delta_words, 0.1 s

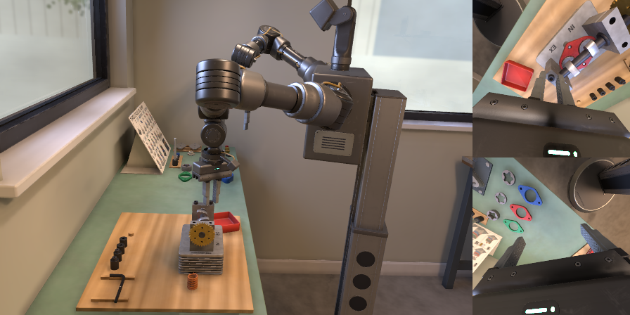R 13 387 1688, 0 100 0, 81 0 -59, 110. L -47 498 1144, 0 100 -1, -83 -1 -56, 21. Base. Camera 1533, 2 30 95, 100 -6 0

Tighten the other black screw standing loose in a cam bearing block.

R right 0 L right 0 cw 3 close 21 B500500500
